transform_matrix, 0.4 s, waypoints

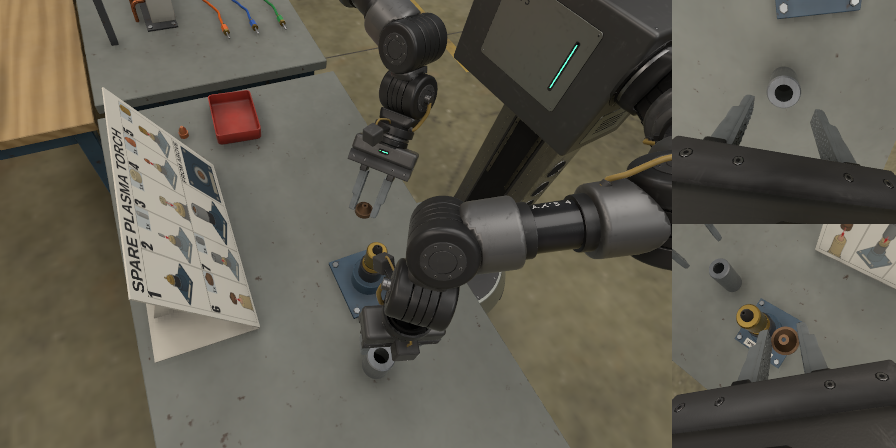R 545 88 1023, 52 37 -77, 59 -81 0, 30. L 633 311 976, 0 0 -100, -90 43 0, 67. Camera 849 409 1629, -33 -43 -84, -86 50 8
right matrix: 0.625 0.586 0.516 0.545 0.452 -0.810 0.373 0.088 0.636 0.000 -0.771 1.023; gripper: 0.030
left matrix: -0.426 -0.905 -0.002 0.633 -0.905 0.426 -0.001 0.311 0.002 0.002 -1.000 0.976; gripper: 0.067

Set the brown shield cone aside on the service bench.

right matrix: 0.663 0.521 0.537 0.534 0.401 -0.854 0.332 0.025 0.632 -0.004 -0.775 0.955; gripper: 0.000
left matrix: -0.959 -0.284 -0.002 0.633 -0.284 0.959 0.002 0.311 0.001 0.002 -1.000 0.976
